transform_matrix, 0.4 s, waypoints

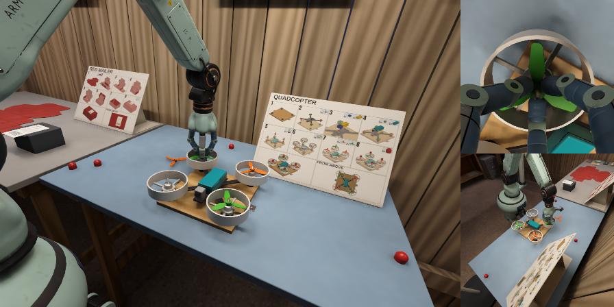R 455 -96 78, 3 2 -100, -2 -100 -2, 10, tips 0 -13 146, 11 7 146, -12 7 146. Base. Camera -109 -419 406, 83 33 -45, 40 -92 7
matrix: 0.999 -0.024 0.027 0.455 -0.025 -0.999 0.020 -0.096 0.027 -0.021 -0.999 0.078; gripper: 0.010; thumb: 0.000 -0.013 0.146; index: 0.011 0.007 0.146; middle: -0.012 0.007 0.146
base: 0.000 0.000 0.000

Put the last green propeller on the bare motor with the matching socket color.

matrix: 0.999 -0.025 0.028 0.455 -0.025 -0.999 0.020 -0.096 0.027 -0.020 -0.999 0.082; gripper: 0.021; thumb: 0.000 -0.020 0.146; index: 0.017 0.010 0.147; middle: -0.017 0.010 0.146
